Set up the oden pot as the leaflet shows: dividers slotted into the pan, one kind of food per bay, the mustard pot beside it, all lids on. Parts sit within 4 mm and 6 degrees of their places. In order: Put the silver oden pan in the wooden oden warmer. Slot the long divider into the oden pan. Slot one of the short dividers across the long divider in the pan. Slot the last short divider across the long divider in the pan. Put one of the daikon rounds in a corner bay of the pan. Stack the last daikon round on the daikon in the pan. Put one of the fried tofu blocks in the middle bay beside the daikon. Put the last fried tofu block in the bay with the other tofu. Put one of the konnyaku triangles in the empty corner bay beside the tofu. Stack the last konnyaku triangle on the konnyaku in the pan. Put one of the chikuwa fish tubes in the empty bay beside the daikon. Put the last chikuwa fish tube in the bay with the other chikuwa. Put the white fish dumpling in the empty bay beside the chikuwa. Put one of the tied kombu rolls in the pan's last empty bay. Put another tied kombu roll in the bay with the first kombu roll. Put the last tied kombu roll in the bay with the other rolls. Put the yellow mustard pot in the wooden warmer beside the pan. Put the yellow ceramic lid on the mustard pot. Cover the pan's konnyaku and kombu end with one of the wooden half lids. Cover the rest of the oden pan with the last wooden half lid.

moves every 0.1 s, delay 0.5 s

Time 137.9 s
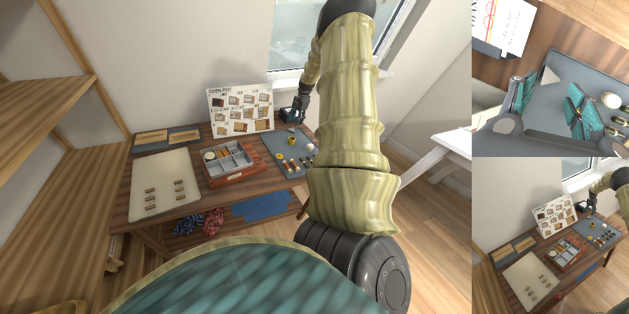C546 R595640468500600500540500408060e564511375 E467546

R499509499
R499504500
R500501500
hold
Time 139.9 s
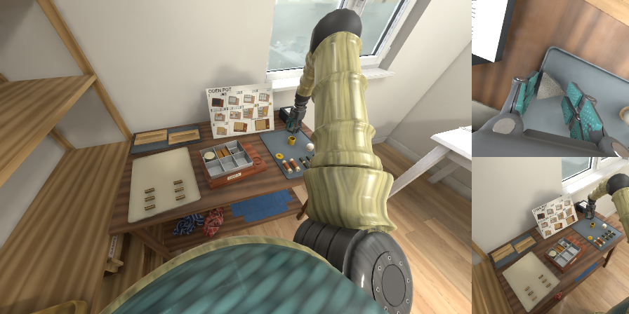C546 R594655468500600500539500408046e564521380 E467546

R498476499
R497465497
R492458494
R484455490
R476460484e488466480
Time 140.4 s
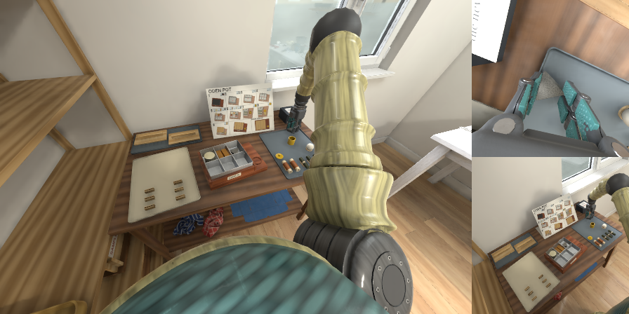C546 R594654468500600500539500408042e563520379 E467546

R468467479e484467479
R463476475e477470480
R460484474e474474481
R457490473e474477482
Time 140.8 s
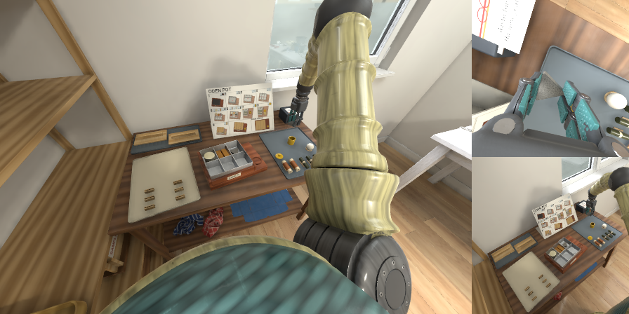C546 R592641467500600500539500408042e561511375 E467546

R457494473e474480484
R457497472e473482485
R457499472e474484485
R457500472e474486484
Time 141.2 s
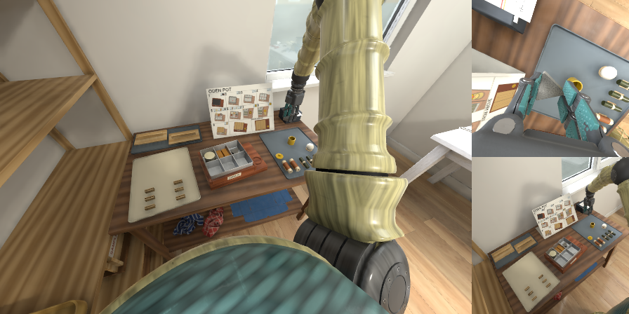C546 R578626457501600501539500408042e554496366 E467546

R457500472e474488484
R457500472e474488484
R457500472500499501500e474489484
R458500473e475490484
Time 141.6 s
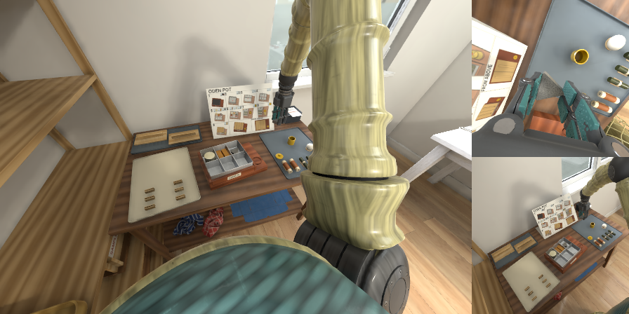C546 R558624445501600500540500408042e541486358 E467546

R458500473e475491483
R458500472e474492482
R457500472e475493482
R457500472
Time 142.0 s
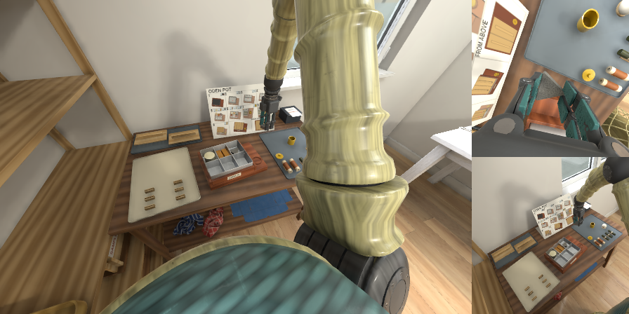C546 R539624433501600501540500408042e529480351 E467546

R458500473
R461505475
R466511478
R476515484
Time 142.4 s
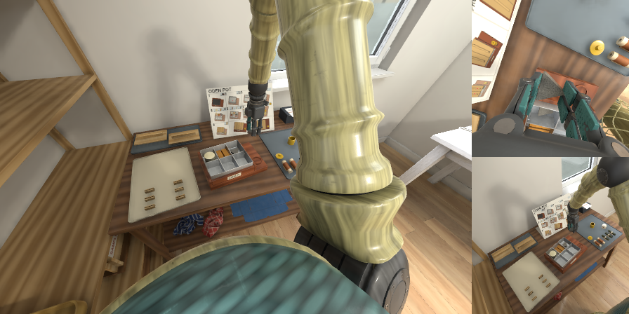C546 R523624423500600501540500409042e517476343 E467546

R489516492
R496512498
hold
R500500500
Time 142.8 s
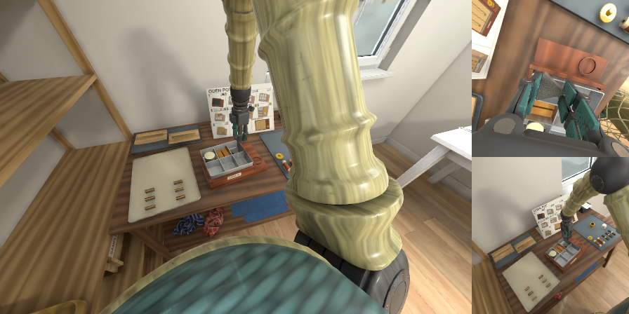C546 R502626410501600501541500409042e505474335 E467546

hold
hold
hold
hold
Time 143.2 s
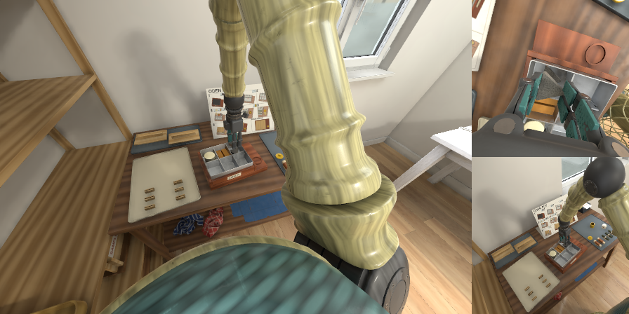C546 R497632406500600500540500409042e500476336 E467546

R501500500
hold
hold
R500500500
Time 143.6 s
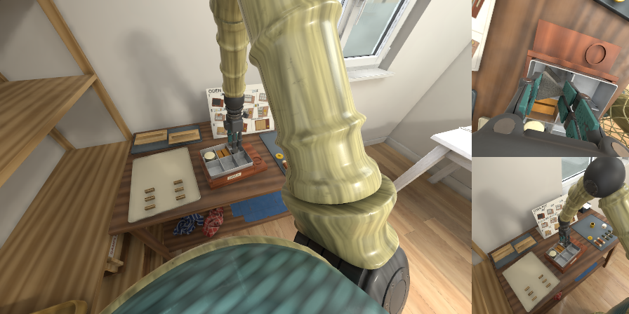C546 R497632407500600500540500409042e500476336 E467546

hold
R500501500
R500507500
R500514500
R500517500
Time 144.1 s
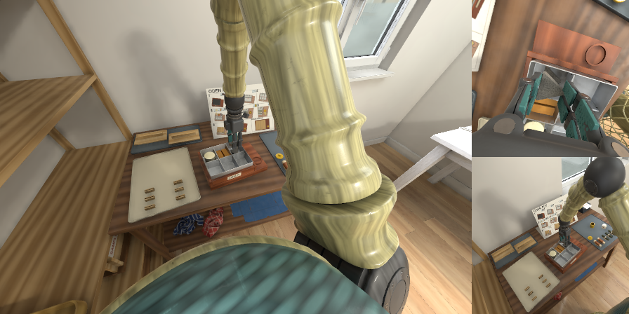C546 R497632407500600500541500409042e501476336 E467546

R500517500
R500514500
R499510499
R499505499
hold
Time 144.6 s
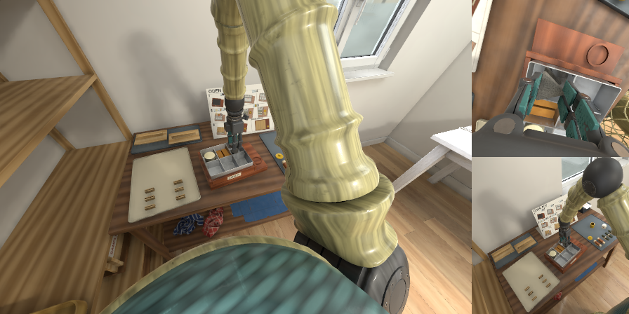C546 R497635407500600500540500409042e500478339 E467546

hold
hold
R500501500499500500504
hold
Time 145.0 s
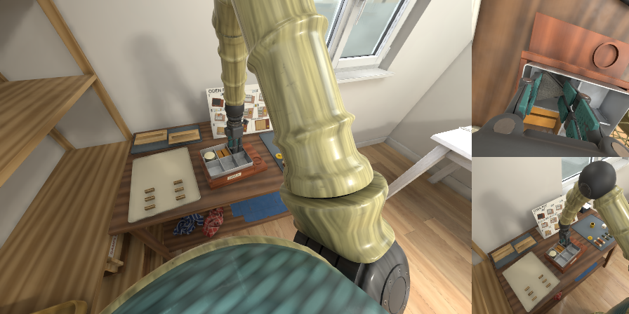C546 R497642407500600500540500409042e500482343 E467546

hold
hold
hold
hold
R500499500
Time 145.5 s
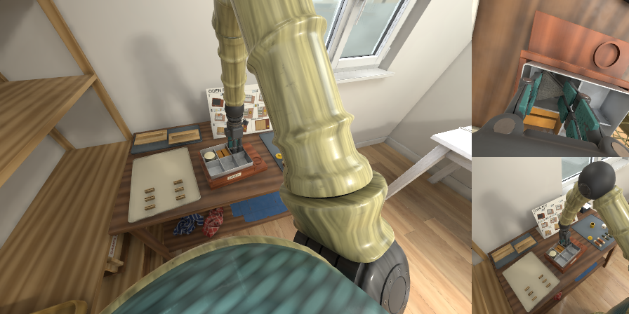C546 R497642407500600500540500409043e500482344 E467546

R500492500
R501483499
R506474497501497500500
R513470496501493500500
R522478494500488500500
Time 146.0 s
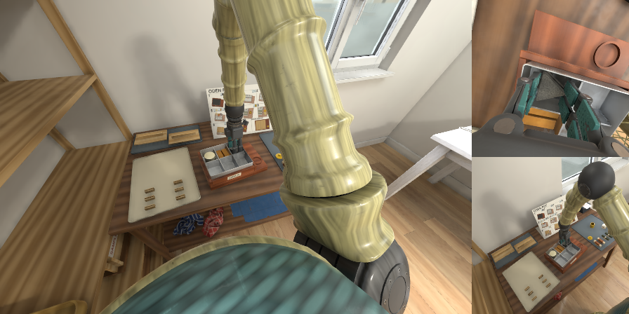C546 R497642407500600499540499409046e500482344 E467546

R529490492499484500500
R531498492499482500500
R530500493500481500500
R529500492500482499500
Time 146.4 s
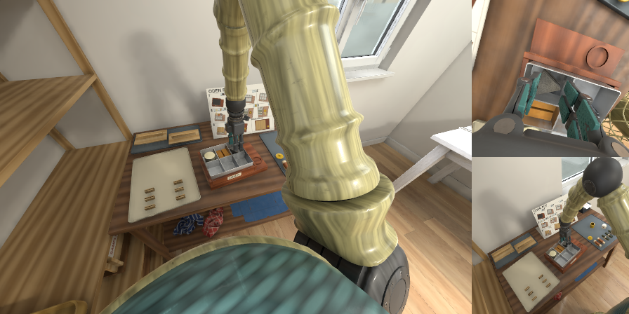C546 R499634406500600500544500410046e502478339 E467546

R529500492500482499500
R529501491500482500500
R529500492500482500500
R530500491500482499500
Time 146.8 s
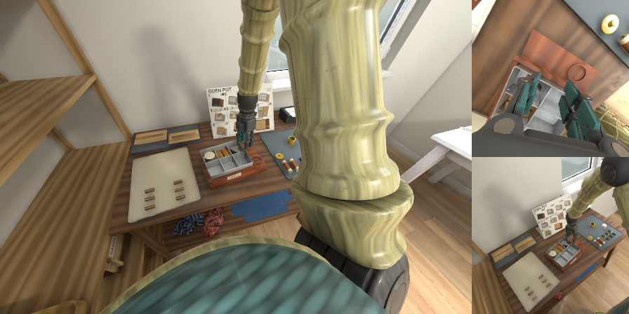C546 R512630403499600500564500424046e515472336 E467546

R529500492500482499500
R529500492500482499500
R529500492500482500500e535499497
R529501492500482500500e536500496
